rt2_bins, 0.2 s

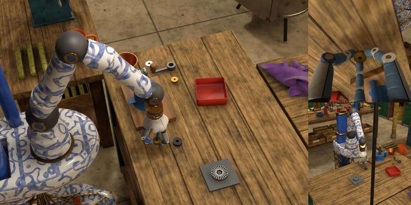R 428 -84 839, 1 1 -100, -46 89 1, 23, tips 0 -19 146, 18 10 146, -16 10 145. Base. Camera 179 -1192 2295, 15 66 -74, 96 -27 -5

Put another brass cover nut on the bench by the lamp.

0 127 122 115 127 128 117 241 128 128 128 128 128 128 128 128 128 128 128 128
